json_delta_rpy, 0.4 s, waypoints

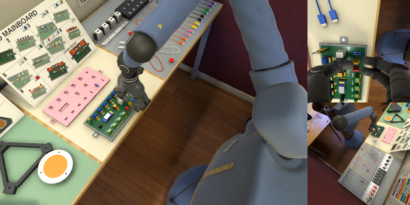R 575 -22 779, 1 1 -100, -100 -3 -1, 22, tips 0 -25 162, 15 19 160, -15 19 160. Base. Camera 235 357 1618, 27 -44 -85, -83 -56 3

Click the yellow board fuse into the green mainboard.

{"arm": {"position": {"x": -2.8, "y": 0.5, "z": -2.0}, "rotation": {"roll": -0.2, "pitch": 0.4, "yaw": 0.2}, "grip": 0.10, "thumb": {"thumb_x": 0.0, "thumb_y": 6.5, "thumb_z": -2.6}, "index": {"index_x": 0.0, "index_y": -0.4, "index_z": 0.1}, "middle": {"middle_x": 0.0, "middle_y": 0.7, "middle_z": 0.1}}, "base": {"forward": -0.1, "left": 0.4, "turn_left": 0.0}}
